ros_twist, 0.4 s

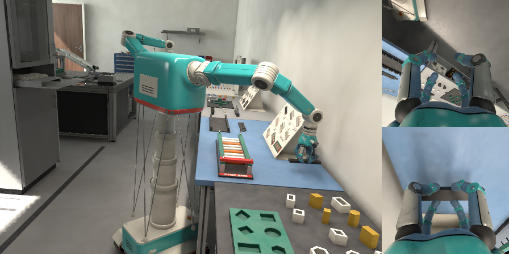R 307 -708 57, 0 0 -100, -11 99 0, 33, tips 0 -23 121, 24 0 122, 0 24 122, -24 0 122. L 310 484 301, 1 0 -100, -71 70 -1, 49, tips 0 31 123, 31 0 123, 0 -31 123, -31 0 123. Base. Camera -931 -1427 559, 59 76 -27, 80 -60 6

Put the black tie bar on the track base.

right_twist: {linear: {x: 0.000, y: 0.000, z: 0.027}, angular: {x: 0.00, y: 0.00, z: 0.00}}
right_gripper: {position: 0.019}
right_thumb: {thumb_x: 0.000, thumb_y: 0.000, thumb_z: 0.000}
right_index: {index_x: 0.001, index_y: 0.000, index_z: 0.003}
right_middle: {middle_x: 0.000, middle_y: 0.001, middle_z: 0.003}
right_ring: {ring_x: 0.000, ring_y: 0.000, ring_z: 0.000}
left_twist: {linear: {x: 0.000, y: 0.000, z: 0.000}, angular: {x: 0.00, y: 0.00, z: 0.00}}
left_gripper: {position: 0.049}
left_thumb: {thumb_x: 0.000, thumb_y: 0.000, thumb_z: 0.000}
left_index: {index_x: 0.000, index_y: 0.000, index_z: 0.000}
left_middle: {middle_x: 0.000, middle_y: 0.000, middle_z: 0.000}
left_ring: {ring_x: 0.000, ring_y: 0.000, ring_z: 0.000}
cmd_vel: {linear: {x: 0.000, y: 0.000}, angular: {z: 0.000}}
